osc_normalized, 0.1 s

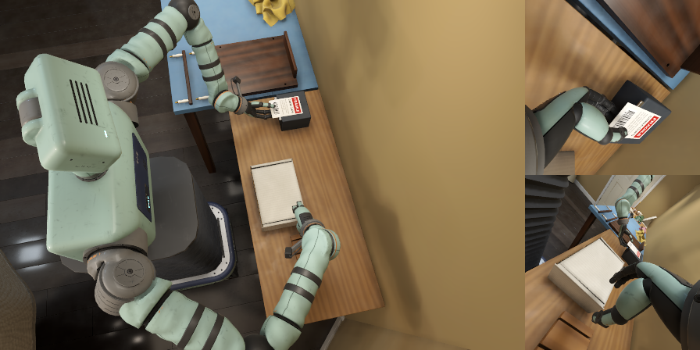R 473 -129 154, 0 0 -100, 1 100 0, 57, tips 13 5 104, 17 74 105, 4 74 105. L 488 319 75, 99 -15 0, 0 0 100, 25, tips 13 -20 104, 18 -58 105, 3 -58 105. Base. Camera 325 -317 1127, 7 34 -94, 98 -20 0

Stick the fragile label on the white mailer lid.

[0.000, 0.000, 0.000, 0.000, 0.000, 0.000, -0.12, 0.000, 0.006, 0.000, 0.000, -0.008, 0.000, 0.000, -0.006, 0.000, 0.000, 0.000, 0.000, 0.000, 0.000, 0.000, 0.58, 0.000, -0.006, 0.000, 0.000, 0.006, 0.000, 0.000, 0.008, 0.000, 0.000, 0.000, 0.000]
